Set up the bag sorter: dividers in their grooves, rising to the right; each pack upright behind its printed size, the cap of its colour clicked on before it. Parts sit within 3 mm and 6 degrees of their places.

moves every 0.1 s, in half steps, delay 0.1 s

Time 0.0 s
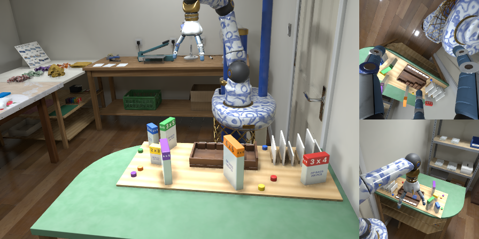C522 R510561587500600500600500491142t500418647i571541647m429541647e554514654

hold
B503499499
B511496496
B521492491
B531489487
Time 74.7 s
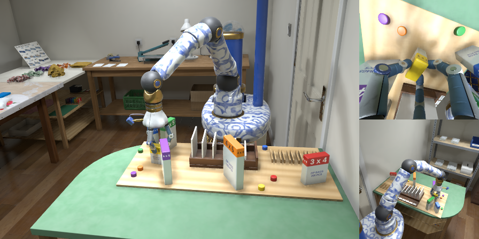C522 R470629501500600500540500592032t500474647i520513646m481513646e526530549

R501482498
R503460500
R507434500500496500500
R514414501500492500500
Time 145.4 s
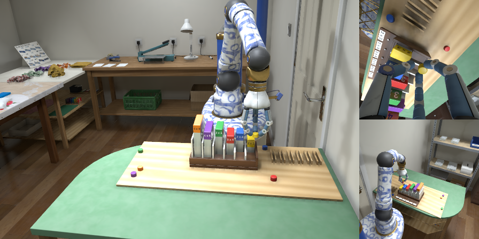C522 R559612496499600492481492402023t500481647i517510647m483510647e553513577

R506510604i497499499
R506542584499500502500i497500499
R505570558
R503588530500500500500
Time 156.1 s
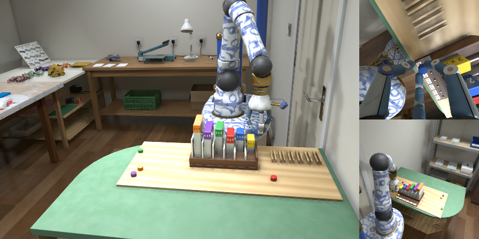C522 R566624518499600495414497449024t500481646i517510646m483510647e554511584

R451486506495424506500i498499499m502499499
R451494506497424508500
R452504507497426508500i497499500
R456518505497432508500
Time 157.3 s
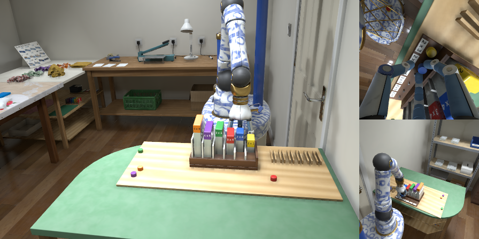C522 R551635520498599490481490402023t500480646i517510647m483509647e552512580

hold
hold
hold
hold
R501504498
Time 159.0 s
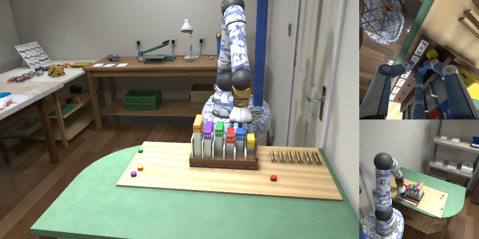C522 R551638519498600490481490402023t500480646i517509647m483510647e552512577

hold
Rt500496500i501502498m500502498
Ri501503498m499502498
Ri502503499m498502499
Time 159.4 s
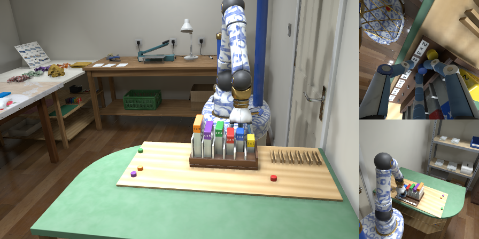C522 R551639520498600490481490402027t500478646i518511646m482511646e552513577

Rm498502500
R500496500i502501501m498501501
R500490500i502500501m498500501
R500486500t500504500i499498501m502497501
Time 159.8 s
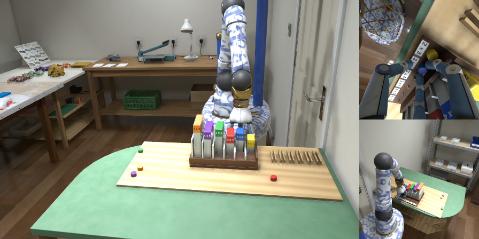C522 R551638520498600490481490402031t500477646i520512646m480513646e552512577

R500482500i498497500m503497500
R498482499497500500500t500504500i497497500m504497500
R498488499494500501500t500504500i496498500m505497500
R500496497494500501500t500504500i496498500
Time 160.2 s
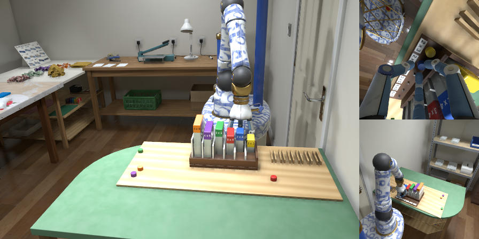C522 R551635519498599488481488403022t500482646i517510646m484509647e552512581

R501498496494500501500t500504500i496498500m505497500
R498498496494500501500t500504500i496498500m505497500
R498500499t500504500i496498500m505497499
R500504500t500504500i496498500
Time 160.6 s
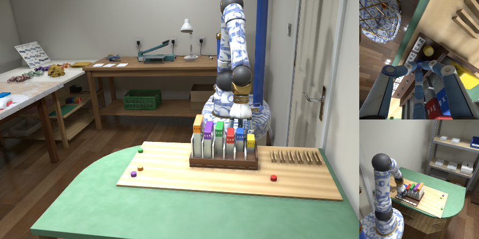C522 R551634519497599485481485403010t500487646i512507646m490506647e552511582

R500508500t500501500i499499500
R500510500t500505497i493496496m508496496
R500512500t500499500i499500500m499500500
R500514500t500504499i495497498m504498498
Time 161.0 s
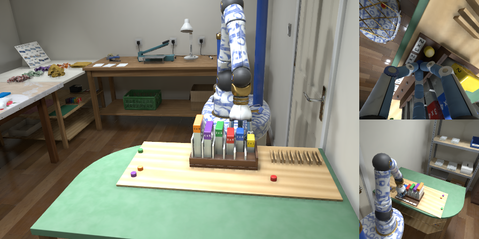C522 R551636518497599485481485403001t500490645i508504645m494503644e552512580

R500518500t500508497i490495495m509495495
R498522499t500512494i486493492m514493492
R499524502t500509495i489495494m511495494
R500524500t500508496i491496496
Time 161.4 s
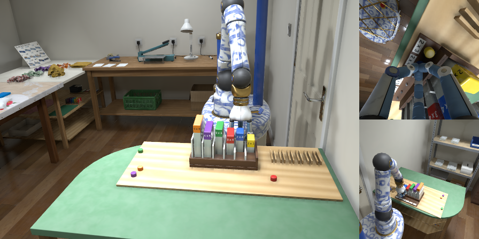C522 R551637518497599484481484403000t500492645i506502643m495502643e552512579

hold
R499516502t500509495i489495495m511495495
R499502502i489495494m512495494
R500488500i490495494m510495494
R498474499t500502498i496499498m503499498
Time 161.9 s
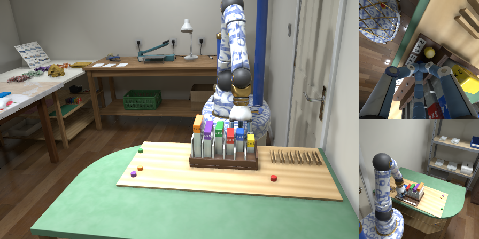C522 R551636519497599485481485403000t500492645i506503643m495502643e552512580

R500468500t500493501i506504502m494504502
R500480500t500489502i510507503m489507503
hold
hold
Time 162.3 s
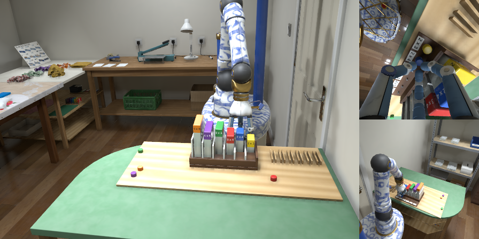C522 R551632518497599485481485403018t500482647i514508646m486508646e552511584

hold
R500482500t500497500i504502500m496502500
R500460500t500493500i507504500m493504500
R500432500
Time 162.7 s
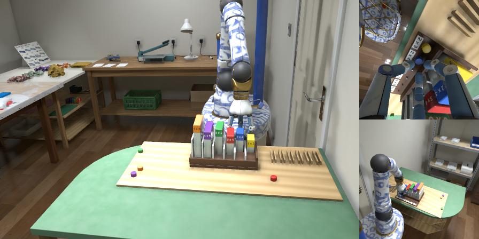C522 R551628518497599485481485403028t500478647i519511646m481511646e551510588

R500414497
R503408490
R508414476503500500500
R516438455506500499500
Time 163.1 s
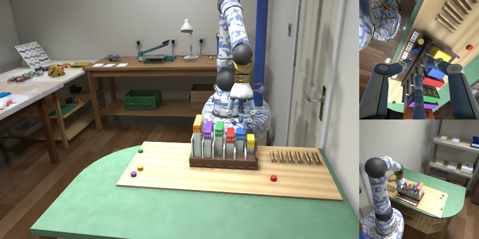C522 R552610516497599485481485403037t500474647i523513646m477513647e551510597

R521468434506500499500
R527500416507500500500
R531522406508500499500
R532534405507500498500
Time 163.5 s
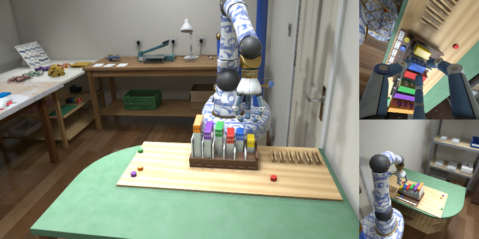C522 R557607500498600491480491402037t500474647i523513646m477513647e553512580

R532538405507500498500e522534392
R532538405506500499500
R532540405506498499500
R532546409504498498500
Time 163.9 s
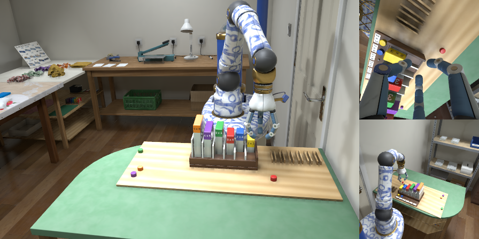C522 R564615481498600497481497402037t500474647i523513646m477513647e557521557

R529554417504500498500
R522564432504500498500
R517570450
R508560471
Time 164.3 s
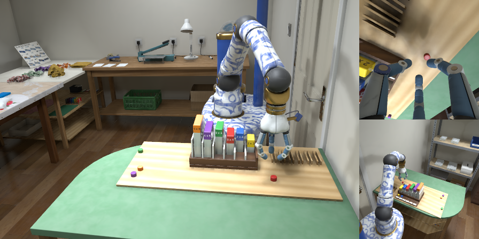C522 R568628466500600501481501402037t500474647i523514646m477513647e560533540

R504544488498500499500
R501524498
hold
hold
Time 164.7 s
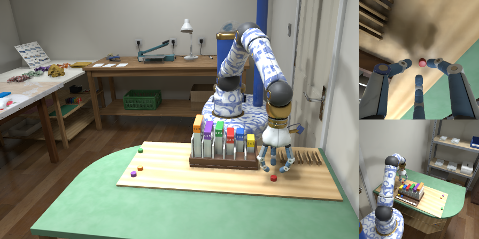C522 R569634465500600501481501402037t500474647i523514646m477513647e560536537

hold
R498516499
R498530499
R500536500
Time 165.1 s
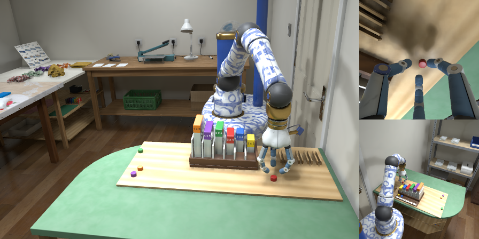C522 R569636465500600500481500402037t500474647i523514646m477513647e560536537

R500532500
R500520500
hold
hold
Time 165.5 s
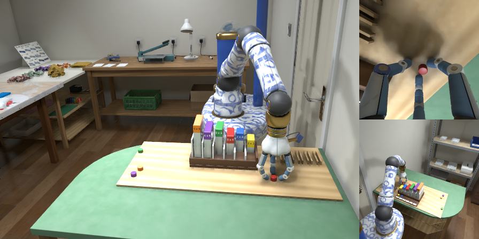C522 R569642465500600500481500402037t500474647i523514646m477513647e561539535

Rt500504500i498499500m502499500
Rt500506500i496497500m504498500
Rt500506500m504498500
Ri496497500m504498500
Rt500503499i497499499m503499499
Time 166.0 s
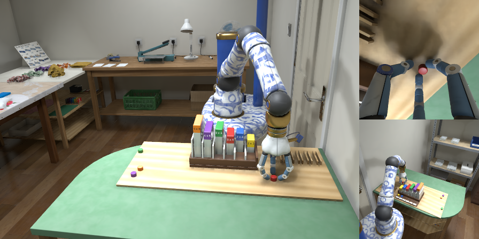C522 R569642465500600500481500402029t500479647i520511647m480512647e561539535

Rt500506497i493496497m507496497
Rt500501500i499500500m501499500
Rt500498501i499500501m501500501
hold
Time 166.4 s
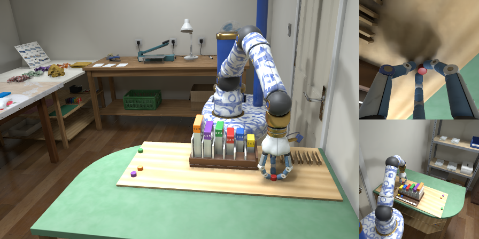C522 R569642465500600500481500402022t500483646i517509646m482509646e561539535

hold
hold
R500482500m502500500
R499460502
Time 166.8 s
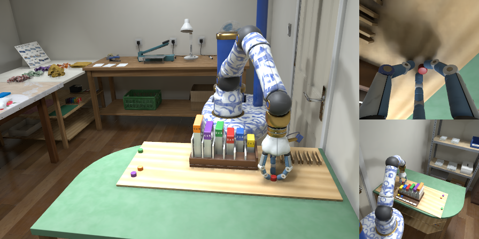C522 R569641465500600500481500402023t500481647i517510647m482510647e561538535

R496432509
R491414519
R482412539499500502500i498500500m502499499
R473420557497500500500
